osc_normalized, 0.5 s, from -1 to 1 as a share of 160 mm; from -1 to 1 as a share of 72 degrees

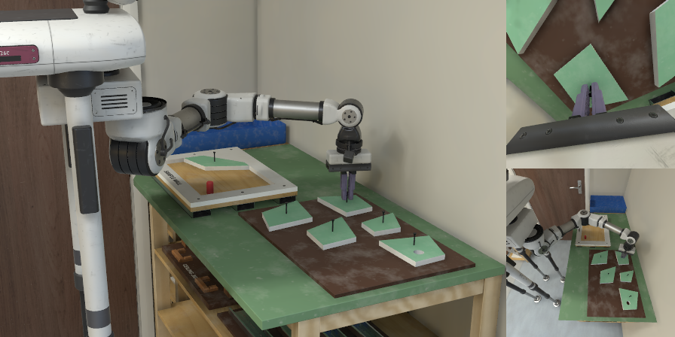R 806 141 45, 0 1 -100, -98 19 0, 6. Base. Camera 22 -1574 729, 28 91 -31, 96 -29 -1

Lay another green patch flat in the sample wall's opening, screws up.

[-0.168, 0.146, 0.415, 0.000, -0.002, 0.125, 0.99, 0.000, 0.000, 0.000]
